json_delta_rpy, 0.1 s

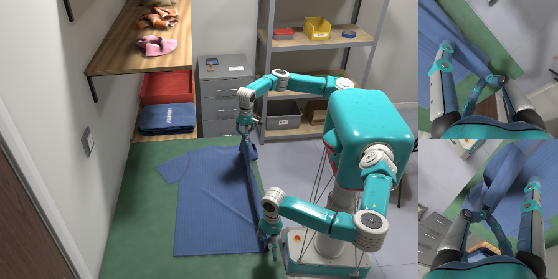R 527 -61 195, 0 1 -100, 99 17 1, 0, tips 0 -7 121, 83 0 119, 0 4 119, -83 0 119. L 425 457 92, -1 0 -100, -98 -18 1, 0, tips 0 -1 121, 75 0 122, 0 -13 121, -84 0 118. Base. Camera 535 1181 1112, 11 -79 -61, -99 -10 -4

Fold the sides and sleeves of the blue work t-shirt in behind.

{"right": {"position": {"x": -2.1, "y": -6.1, "z": 0.2}, "rotation": {"roll": 0.0, "pitch": 0.2, "yaw": -0.6}}, "left": {"position": {"x": 5.1, "y": -5.5, "z": -0.1}, "rotation": {"roll": 0.0, "pitch": -0.2, "yaw": -0.9}}, "base": {"forward": 1.7, "left": -0.9, "turn_left": 1.0}}
